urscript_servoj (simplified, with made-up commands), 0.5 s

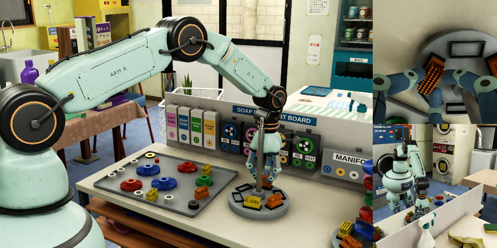R joints 23 59 63 2 53 148, 572 -254 819, -3 0 -100, -99 -14 3, 23, tips 0 -22 146, 15 10 145, -15 10 145. Torso joints 290. Base. Camera -434 -653 1359, 78 53 -33, 56 -83 -2
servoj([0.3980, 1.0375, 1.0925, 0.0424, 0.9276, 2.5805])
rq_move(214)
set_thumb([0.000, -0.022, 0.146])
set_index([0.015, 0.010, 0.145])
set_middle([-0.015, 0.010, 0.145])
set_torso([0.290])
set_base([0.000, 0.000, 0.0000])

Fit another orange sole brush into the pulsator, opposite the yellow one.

servoj([0.3968, 1.0592, 1.0815, 0.0428, 0.9143, 2.5804])
rq_move(242)
set_thumb([0.000, -0.017, 0.144])
set_index([0.014, 0.007, 0.145])
set_middle([-0.013, 0.007, 0.144])
set_base([0.000, 0.000, 0.0001])
